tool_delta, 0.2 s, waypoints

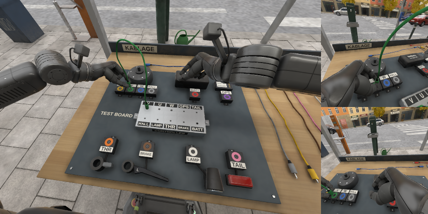R 69 290 338, -64 74 20, 29 0 96, 4, tips 15 33 124, 15 61 126, 6 43 74, -10 40 66, -21 39 60. L -140 348 363, 64 77 -8, -13 0 -99, 0, tips 14 -36 125, 16 -59 126, 7 -44 66, -10 -42 59, -22 -41 53. Base. Camera 420, -2 82 57, 100 2 0

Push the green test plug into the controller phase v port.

R500500500500500500499t500500500i500500500m500500500r500500500l500500500 L495500504500500500499t502490497i501510497m500500499r500500500l501500499 B500500500
